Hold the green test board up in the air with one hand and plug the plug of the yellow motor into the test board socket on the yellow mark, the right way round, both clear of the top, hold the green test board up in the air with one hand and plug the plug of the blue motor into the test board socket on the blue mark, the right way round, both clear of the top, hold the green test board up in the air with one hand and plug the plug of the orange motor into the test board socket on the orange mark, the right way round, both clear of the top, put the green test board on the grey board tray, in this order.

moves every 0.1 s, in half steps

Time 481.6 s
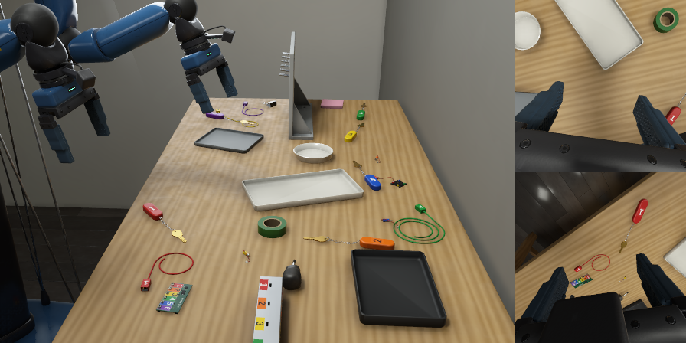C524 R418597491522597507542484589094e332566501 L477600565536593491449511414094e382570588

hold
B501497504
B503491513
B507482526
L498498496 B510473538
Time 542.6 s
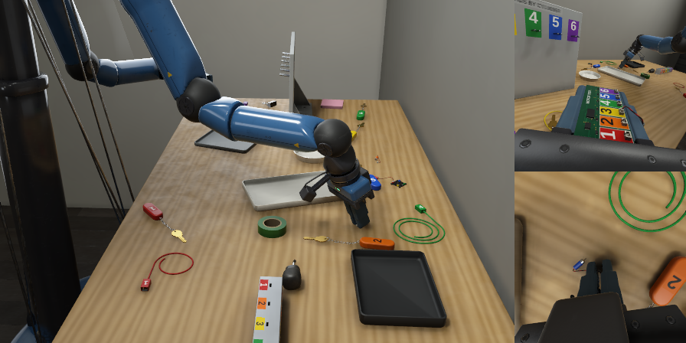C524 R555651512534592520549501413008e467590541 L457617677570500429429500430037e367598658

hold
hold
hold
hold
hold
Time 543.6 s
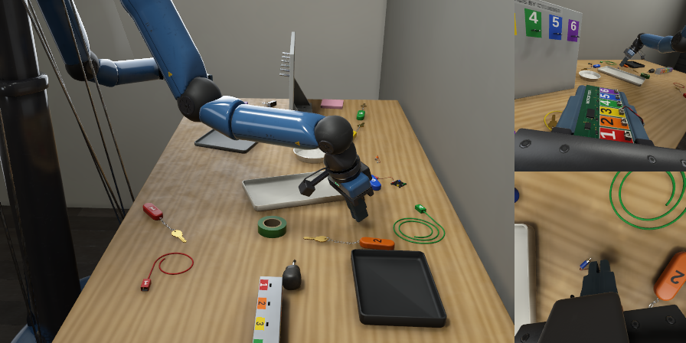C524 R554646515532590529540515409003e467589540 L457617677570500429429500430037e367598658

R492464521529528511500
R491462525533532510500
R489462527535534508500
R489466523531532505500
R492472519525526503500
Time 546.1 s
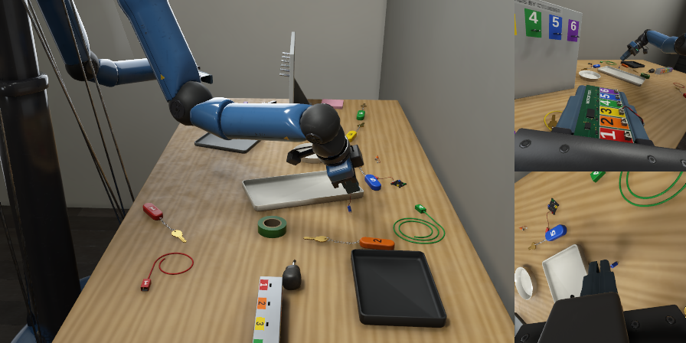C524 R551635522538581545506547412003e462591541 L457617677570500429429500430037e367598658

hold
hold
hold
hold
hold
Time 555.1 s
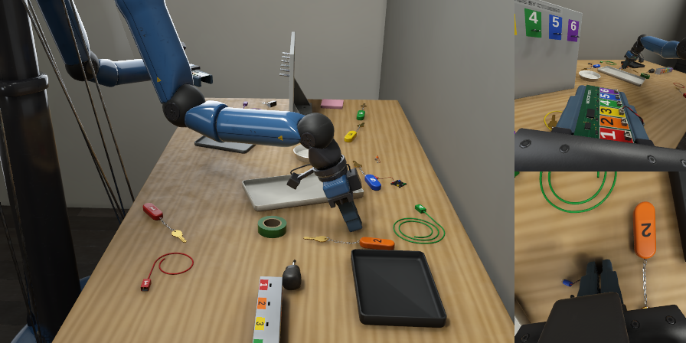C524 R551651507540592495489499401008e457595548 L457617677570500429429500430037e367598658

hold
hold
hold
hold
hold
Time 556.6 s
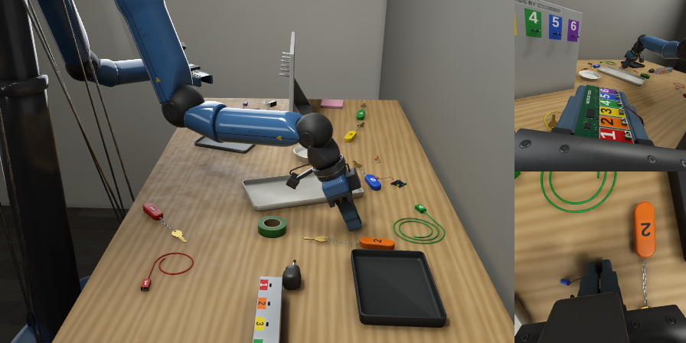C524 R551650507541591495489499401007e457595548 L457617677570500429429500430037e367598658

R502498500
R502500500
hold
R500502500
hold
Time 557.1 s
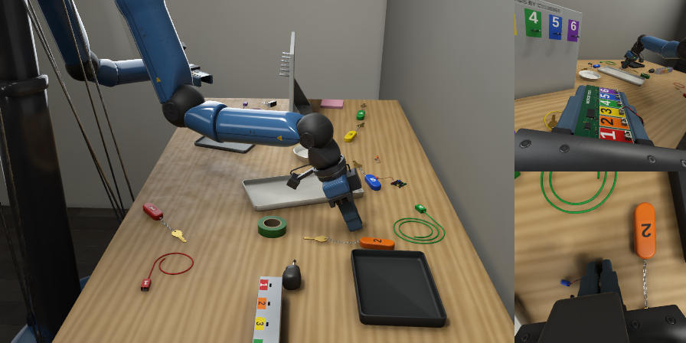C524 R551651507541591495489499401007e457595548 L457617677570500429429500430037e367598658

hold
hold
hold
hold
R500496500
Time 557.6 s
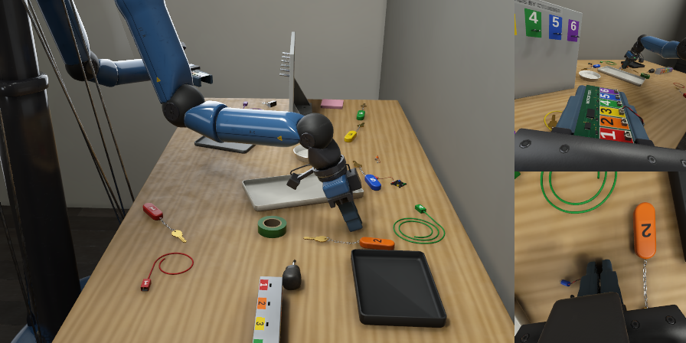C524 R551651507541591495489499401007e457595548 L457617677570500429429500430037e367598658

R500492500
hold
R502496500
R502500500
R500504500
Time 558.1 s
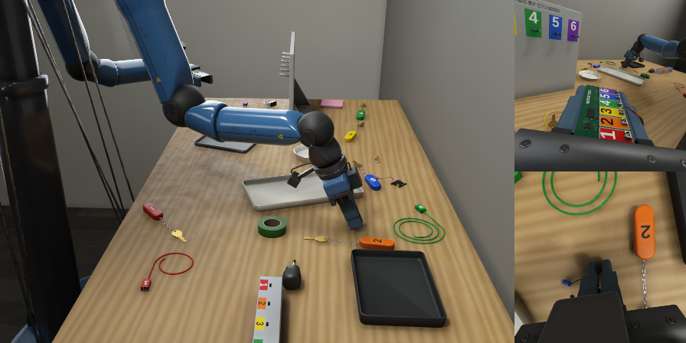C524 R552650507541591495489499401007e457595548 L457617677570500429429500430037e367598658

R500506500
hold
hold
hold
hold
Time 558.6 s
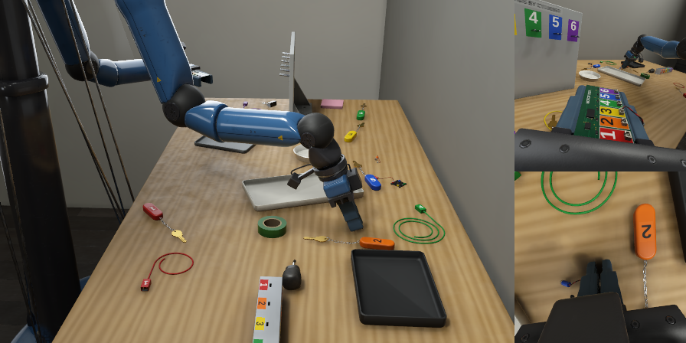C524 R552650507541591495489499401007e457595548 L457617677570500429429500430037e367598658

R500500500502500500492
hold
hold
hold
hold
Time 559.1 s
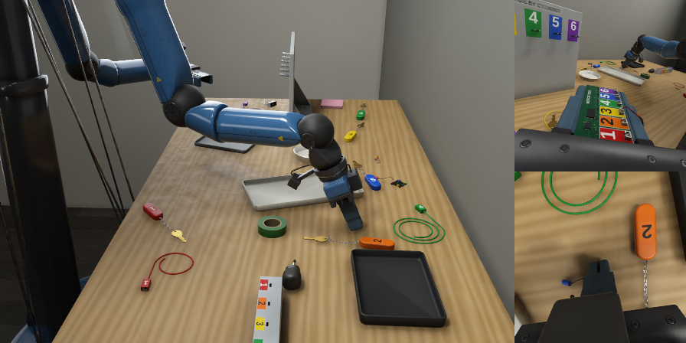C524 R552651507541591496489500401002e458595548 L457617677570500429429500430037e367598658

hold
hold
hold
hold
hold
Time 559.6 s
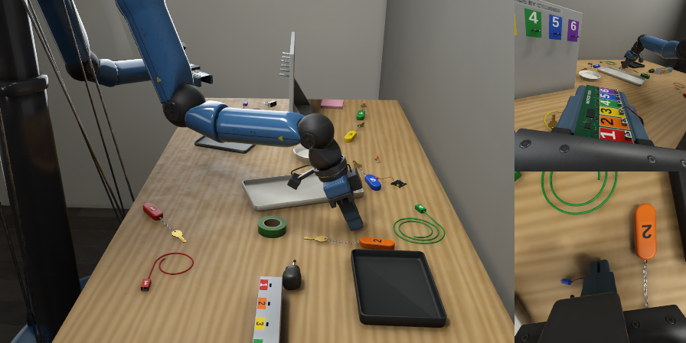C524 R552651507541591496489500401002e458595548 L457617677570500429429500430037e367598658

hold
hold
R500494500
R500488500
R498474500500496502500
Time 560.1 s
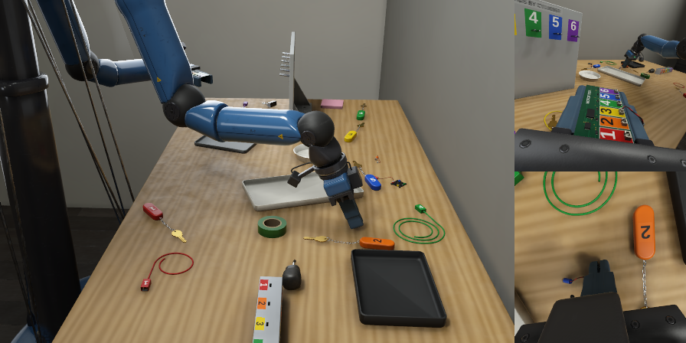C524 R552649507540591496489500401002e458595548 L457617677570500429429500430037e367598658

R498458500500492504500
R498440502503486508500
R497430508505480509500
R492430521507474511500
R488436540509470511500
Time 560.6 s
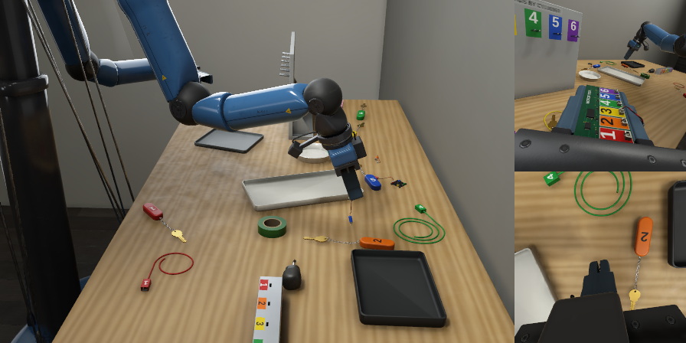C524 R550632510533594506507504400002e462593545 L457617677570500429429500430037e367598658

R483452564511468507500
R477466585513468505500
R471480602512468503500
R468488610514470500500
R466492612514470500500
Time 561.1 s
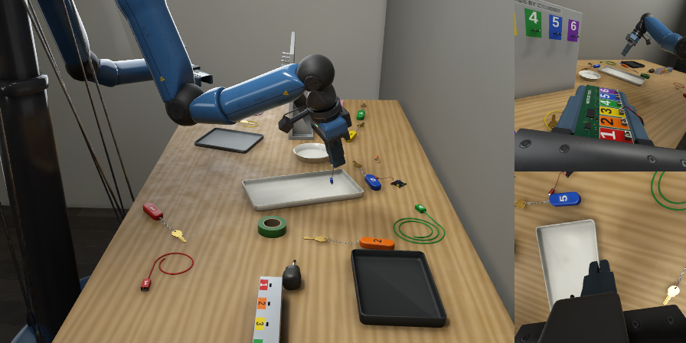C524 R543624536526593525535515407002e459595550 L457617677570500429429500430037e367598658

R466492612514472500500
R464494613512474499500
R462494611512474497500
R460492609514476496500
R456492608514476496500
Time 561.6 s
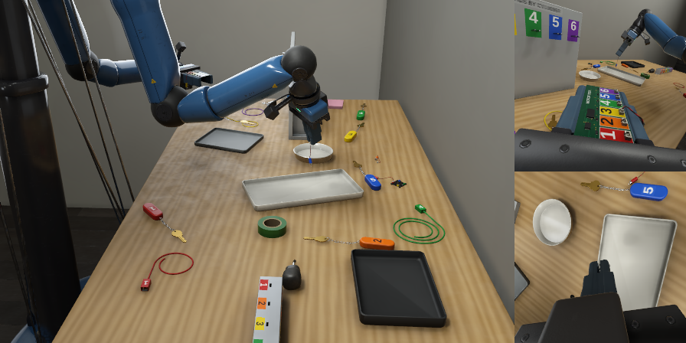C524 R532622566520589540556523421002e449599558 L457617677570500429429500430037e367598658

R451492606512478497500
R449492604512480497500
R447494602514480496500
R445494601513480494500
R441492599511480495500
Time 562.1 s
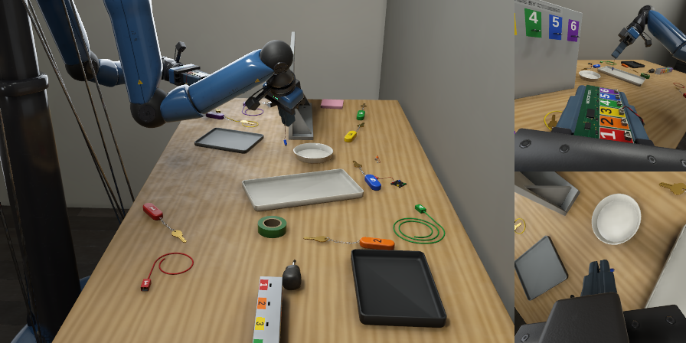C524 R517620593515584552571527436002e436601563 L457617677570500429429500430037e367598658

R436492596511480495500
R434492594513480494500
R430492592513482494500
R425492589513482492500
R423492585513482492500
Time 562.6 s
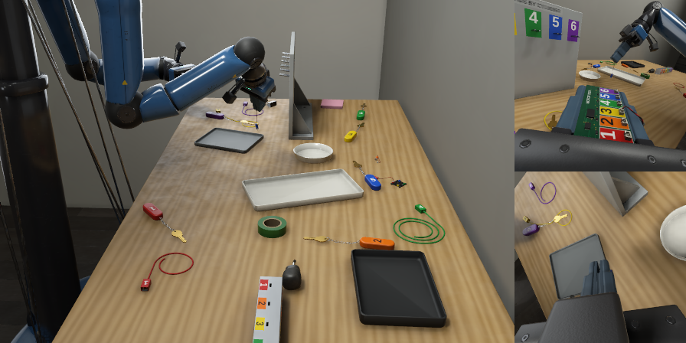C524 R498618618509577563583529452002e421601562 L457617677570500428428500430037e367598658

R420492581513482492500
R418490579515480492500
R416490578517480492500
R414490576517480490500
R415488572519476490500
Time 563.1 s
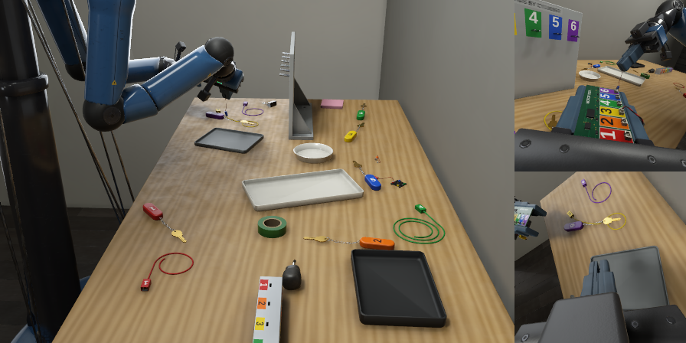C524 R474616639503567574593526473002e411599552 L457617677570500428428500430037e367598658

R421486567523470491500
R430486560530462495500
R437484553536454496500
R447482546542448497500
R452480542546444499500
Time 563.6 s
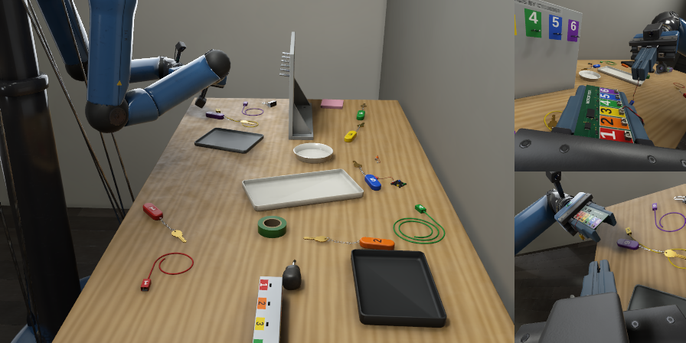C524 R457611654471542586595523521002e413599550 L457617677570500429429500430037e367598658

R458478537552444500500
R460478535554448500500
R466480536550458500500
R472484541542466499500
R481490546528476501500
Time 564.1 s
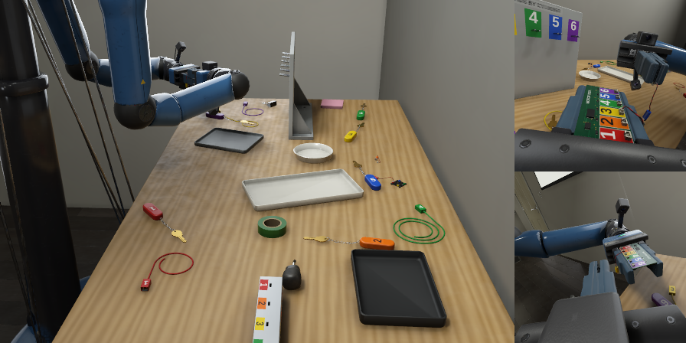C524 R447606664436504577577503563002e426601561 L457617677570500429429500430037e367598658

R491496549516486500500
R501500548508494499500
R509504543
R514504535
R515502525
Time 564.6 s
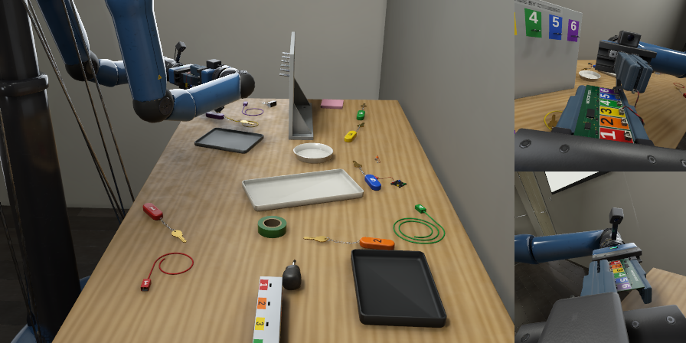C524 R448607676433500574574500567002e435600571 L457617677570500429429500430037e367598658

R507500511
R502500502
hold
hold
hold
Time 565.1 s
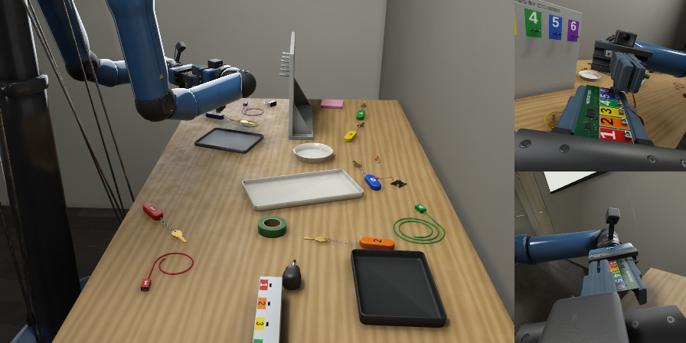C524 R449607677433500574574500567002e437600573 L457617677570500429429500430037e367598658

R502500504
R505500508
hold
hold
hold
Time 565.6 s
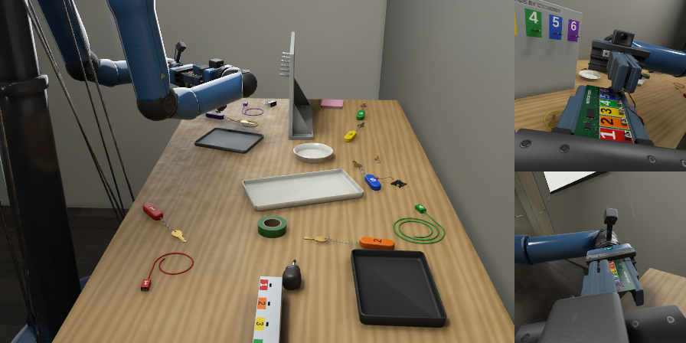C524 R450607678433500574574500567002e437600574 L457617677570500429429500430037e367598658

hold
hold
R504504502
R506508503
R504508502
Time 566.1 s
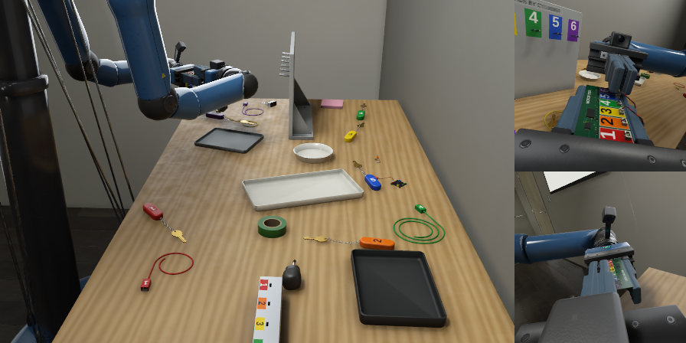C524 R450608678433500574574500567002e438600574 L457617677570500429429500430037e367598658

R502506500
R500506500
hold
hold
R498506502
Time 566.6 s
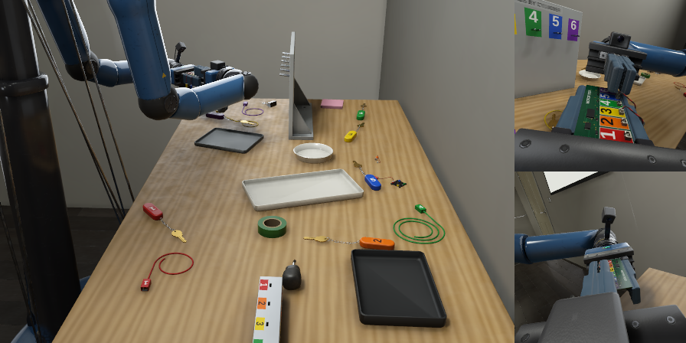C524 R450608678433499574574500567002e438600574 L457617677570500429429500430037e367598658

hold
hold
R498504500
hold
hold
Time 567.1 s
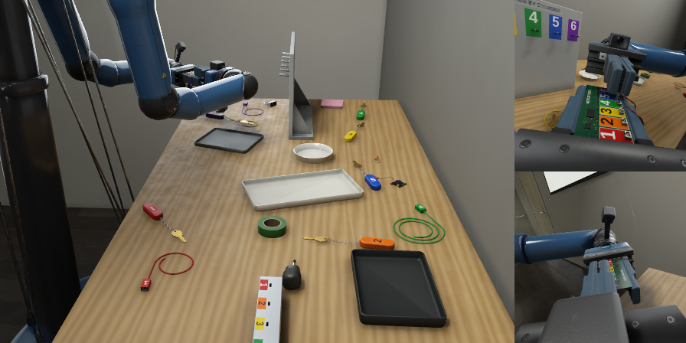C524 R450608679433499574574500567002e438600575 L457617677570500428428500430037e368598658

hold
hold
R502504496500500500509
R505504493
hold
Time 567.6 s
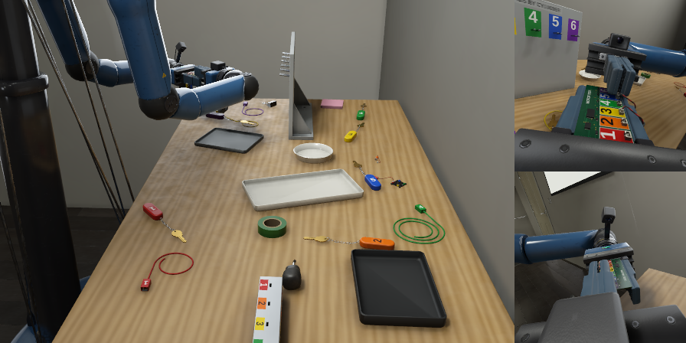C524 R451608678433498574574500567002e438600575 L458617677570501429429500430037e367598658

hold
hold
R502502498498502498509
hold
hold
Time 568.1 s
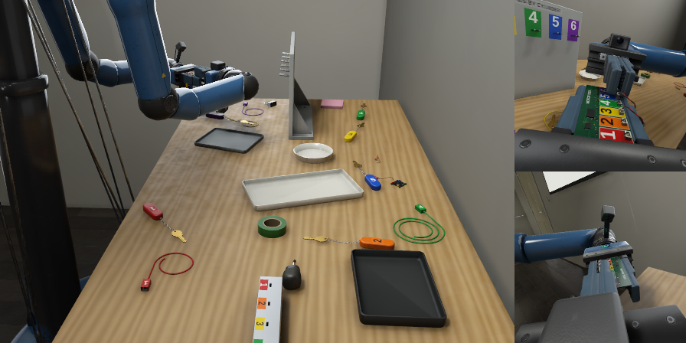C524 R451609678433499575575500567003e438600574 L458617677570501429429500430037e367598658

hold
R502502498
R504502496
hold
hold
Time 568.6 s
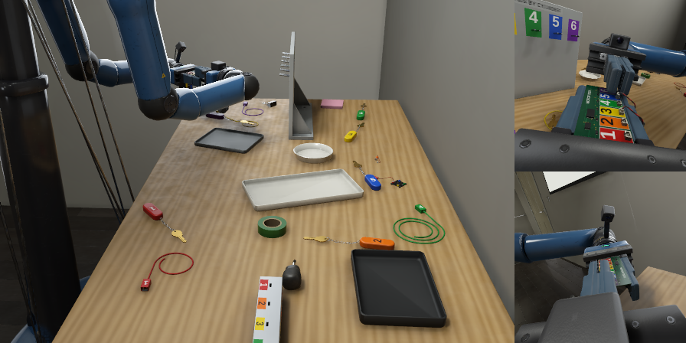C524 R451609678433500575575500567002e438600574 L457617677570501429429500430037e367598658

R500502500500500500500
hold
hold
hold
hold
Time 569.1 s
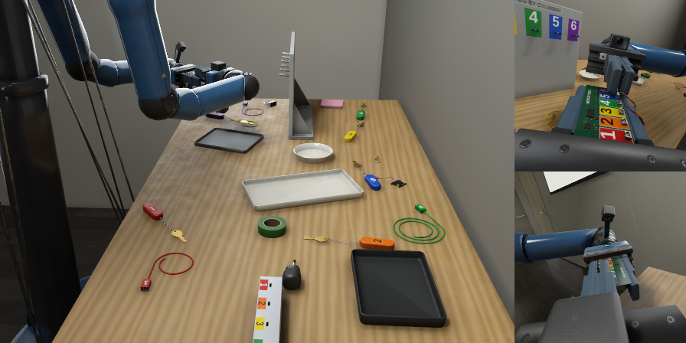C524 R451609678433499574574500567002e438600574 L457617677570501429429500430037e367598658

R500500500500500500490
R500500500500500500510
R500500500500500500507
hold
hold
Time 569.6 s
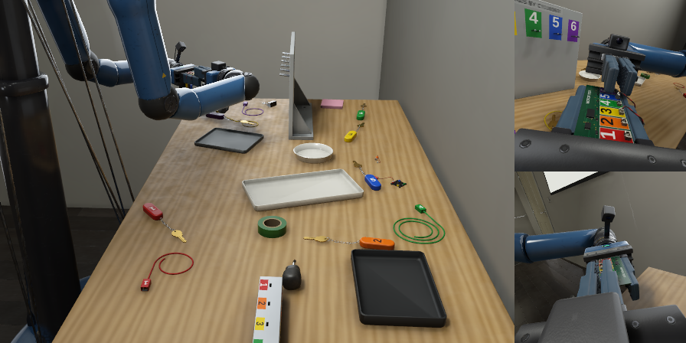C524 R451609678433499574574500567008e438600574 L457617677570500428428500430037e367598658

hold
hold
hold
R498494500
R496490500
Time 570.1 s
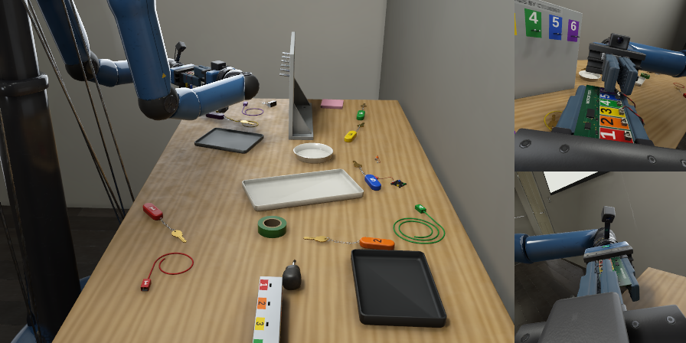C524 R451608678433499574574500567008e438600574 L457617677570500429429500430037e367598658

R494492499
R494498497
R496506496
R500512498
R500512500
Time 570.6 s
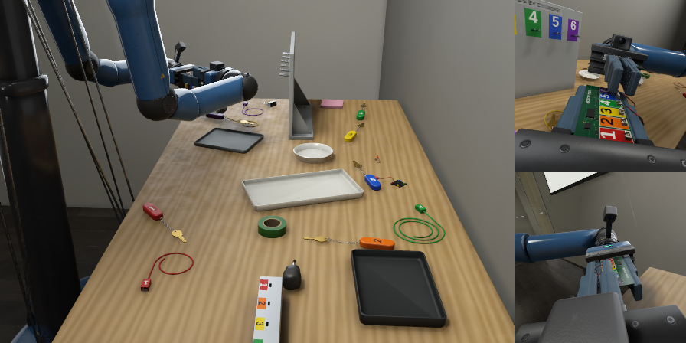C524 R450609677433499574574500567008e437600574 L457617677570500428428500430037e367598658

R500510500
R500510500
R498512500
hold
hold
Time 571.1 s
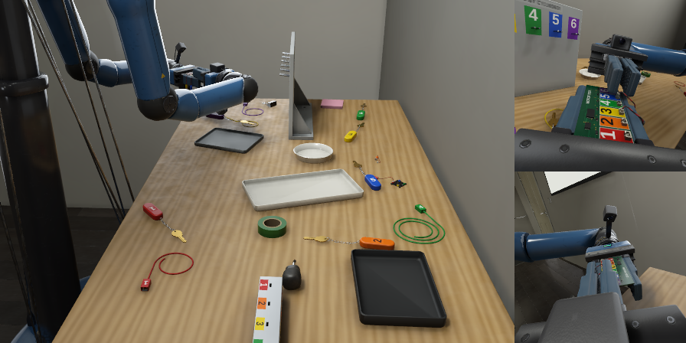C524 R450609677433498574574500567007e438600574 L457618677570501429429500430037e367598658

hold
R498504500
R498500500
R498496500
R498492500
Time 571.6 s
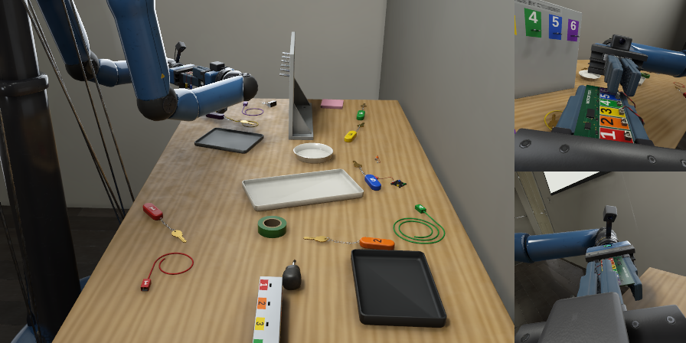C524 R450608677433499574574500567008e437600573 L457616677570500428428500430037e368598658

R498490500
R500488500
R500492502
R502498504
hold
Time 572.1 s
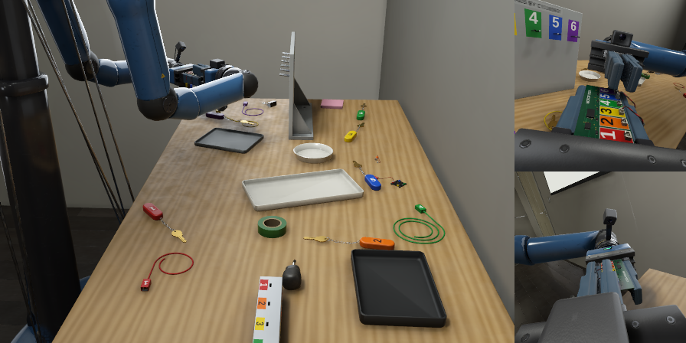C524 R450607678433499574574500567008e438600574 L457617677570500429429500430037e367598658

hold
hold
R498498498
R496498498
hold
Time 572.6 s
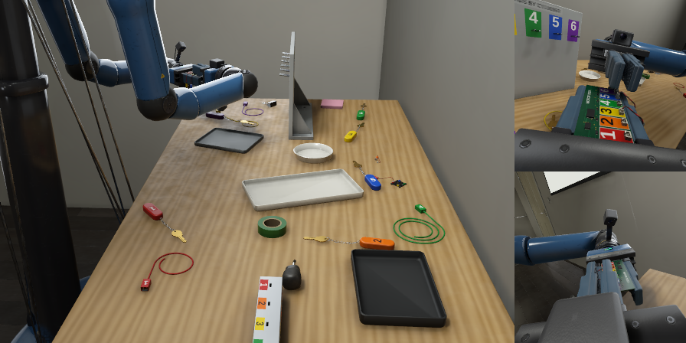C524 R450607678433499574574500567008e437600574 L457617677570500429429500430037e367598658

R498500500
R498502500
R500504500
R500508500
R500512498
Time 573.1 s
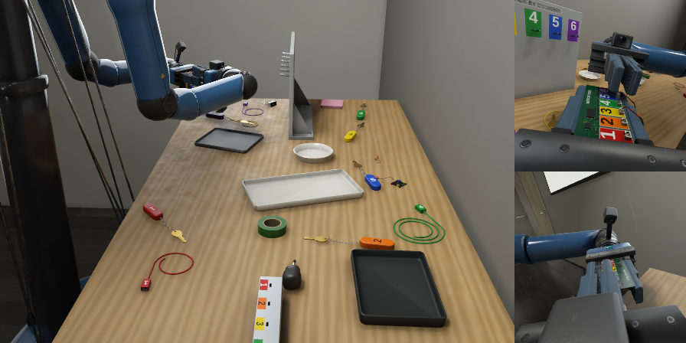C524 R450608678433499574574500567008e437600574 L457617677570501428428500430037e367598658

R500512498
R500512500
R500514500
R500514500
hold
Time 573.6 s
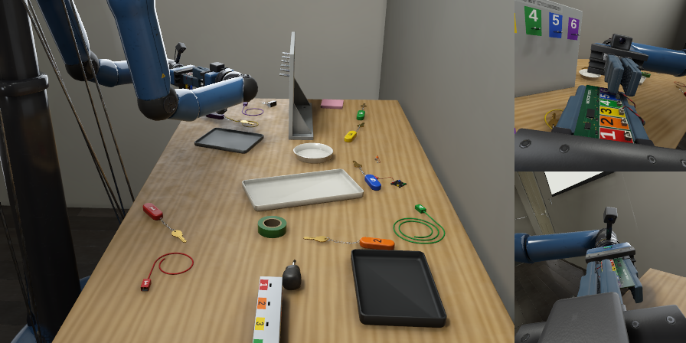C524 R450609678433497574574500567007e438600574 L457618677570501429429500430037e367598658

hold
R498512498
hold
hold
R500508500
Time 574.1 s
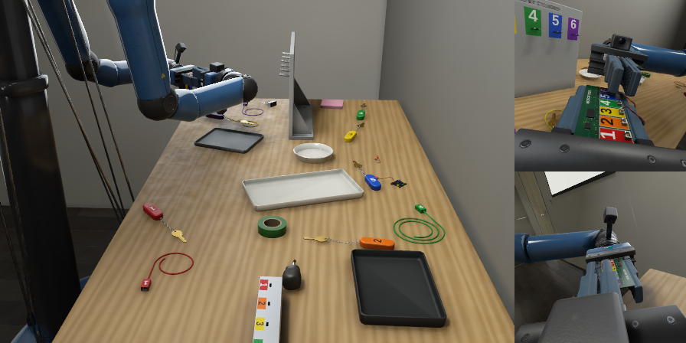C524 R450609678433497574574499567007e438600574 L457617677570501429429500430037e368598658

R500502498
R505494489
R514484478496502498500
R529466467494510499500
R542450461492518499500
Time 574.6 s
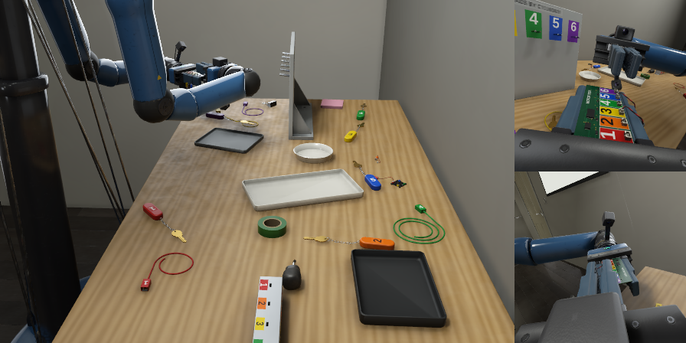C524 R455603672437501578578501563008e436600571 L457616677570500428428500430037e368598658

R559436465488528499500
R573426472484538500500
R582418481482548500500
R587412488482554500500
R587410490484558502500
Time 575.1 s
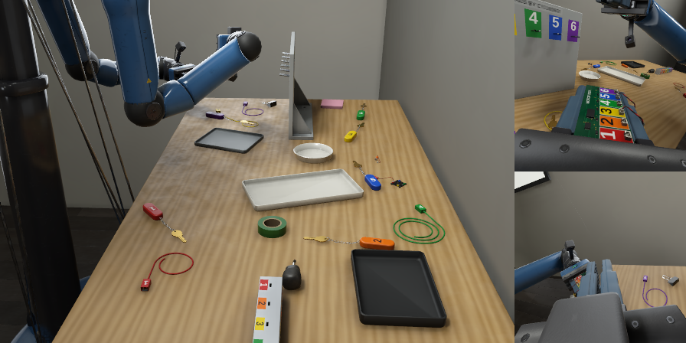C524 R476581666475515596597508524008e431601566 L457617677570500428428500430037e367598658

R589412490484558502500
R595420487482554502500
R601432487482548504500
R609454486479542506500
R615476485475536509500
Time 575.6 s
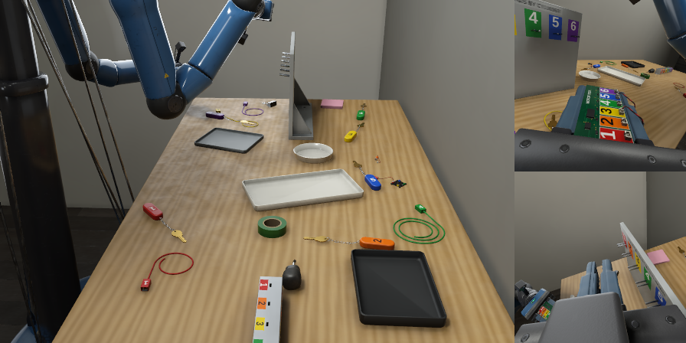C524 R507564663520536591596512474008e448598577 L457617677570500429429500430037e367598658

R621492485473530511500
R623500484471526511500
R623504484471524511500
R623508480471526513500
R616518475476528519500
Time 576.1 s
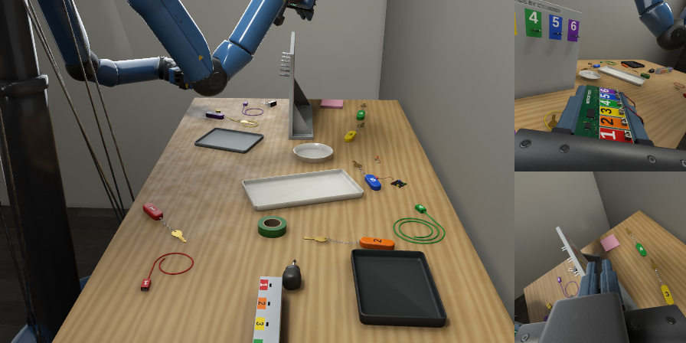C524 R538565658533559574586513451008e468589587 L457617677570500429429500430037e367598658

R605532470481532524500
R593552466487538532500
R584570458494542537500
R575582453498546540500
R569588448501548542500
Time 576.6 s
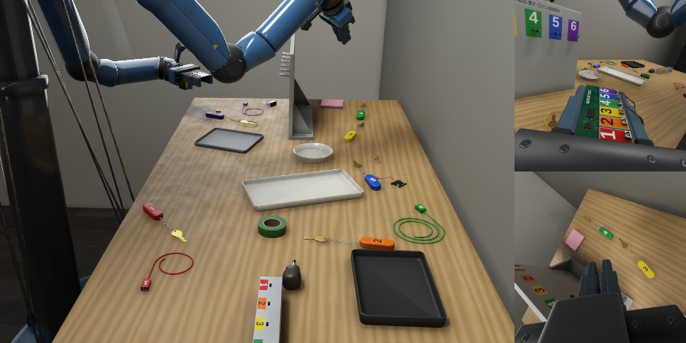C524 R563582648535576555553533422008e480581588 L457617677570500429429500430037e367598658

R558590441498548538500
R545586435494544533500
R528582422491538525500
R512578410486532520500
R497574402482526516500
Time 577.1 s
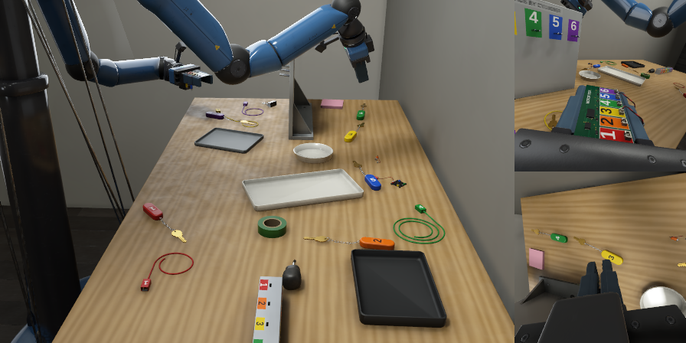C524 R572605626530589535511533406008e484580582 L457617677570500429429500430037e367598658

R490572394479524512500
R488570393477522513500
R488570395477522513500
R490570394477522511500
R490568394477522509500
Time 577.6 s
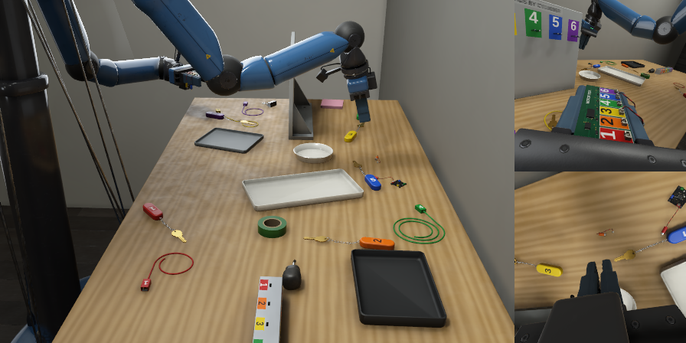C524 R570625597525596510488513402008e479585575 L457617677570500429429500430037e367598658

R489560405479520506500
R489548421483518506500
R494534442486514504500
R496522464492508501500
R498510484496504500500
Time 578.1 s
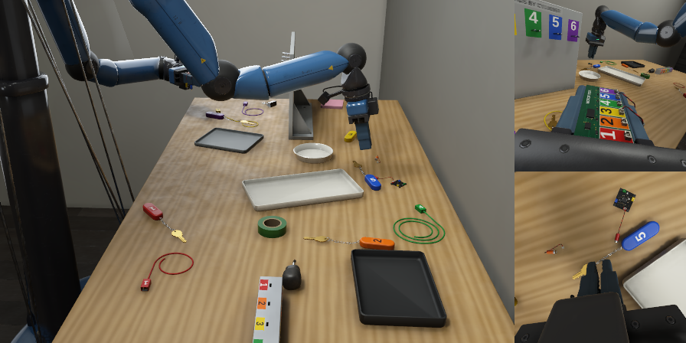C524 R568635580522597495475500403008e477587571 L457617677570500429429500430037e367598658

hold
hold
hold
hold
hold
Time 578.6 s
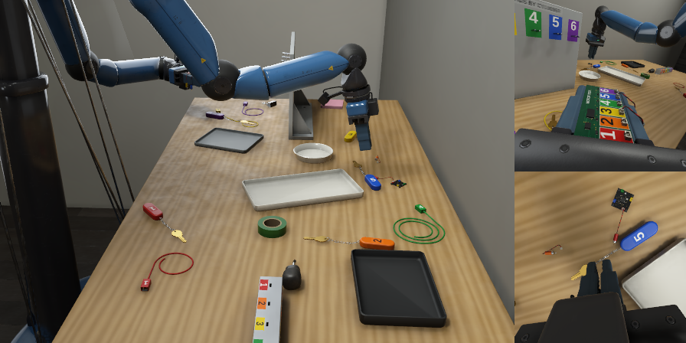C524 R568635580522597494475500403008e477587571 L457617677570500429429500430037e367598658

R507502505500498496500
R516506514499496492500
R527510527496494486500
R540514536496492480500
R545524541496490480500
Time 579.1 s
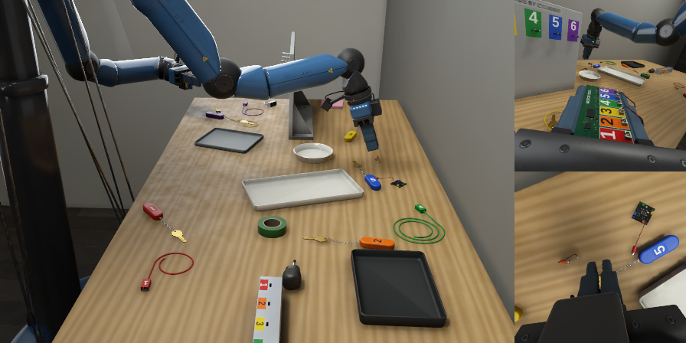C524 R575638586533594493480500402008e477586573 L457617677570500429429500430037e367598658

R545530541496492482500
R538532534496494486500
R527532525499496492500
R516526516500498496500
R509518509500500498500
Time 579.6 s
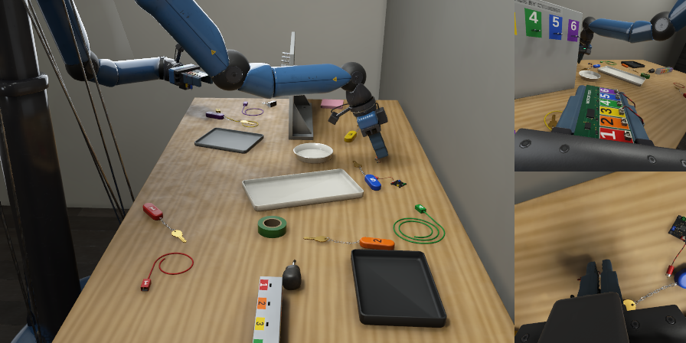C524 R583647594541591493484499401008e482583578 L457617677570500429429500430037e367598658

hold
R500500502
hold
hold
R500502500500500504500
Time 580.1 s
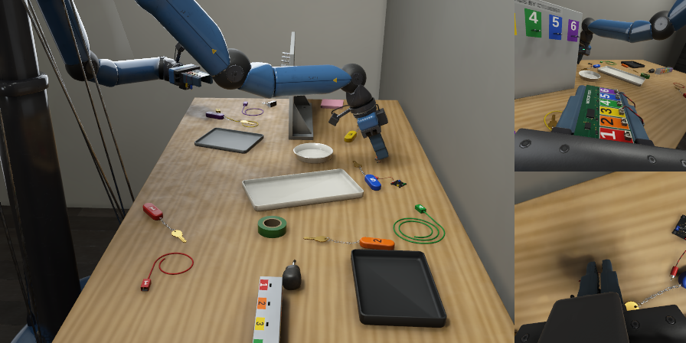C524 R583647594541591493484500401008e483582578 L457617677570500429429500430037e367598658

R500506500501498508500
R500510500503498512500
R500510498504498514500
R500508498503498512500
R500506500501500508500
